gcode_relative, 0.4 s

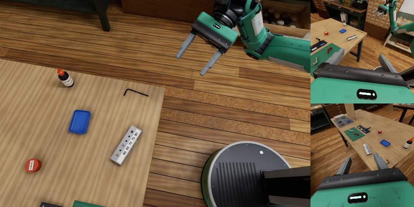R 525 -316 262, 58 67 -46, 77 -64 5, 71. L 484 273 288, 25 -89 -39, -97 -25 -4, 110. Camera 627 -7 701, -1 -39 -92, -100 0 1

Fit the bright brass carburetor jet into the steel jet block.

T1 G91 G1 X49.8 Y58.2 Z-43.5 A-2.8 B5.1 C-9.7 S47.9
T2 G91 G1 X0.3 Y-0.1 Z-0.1
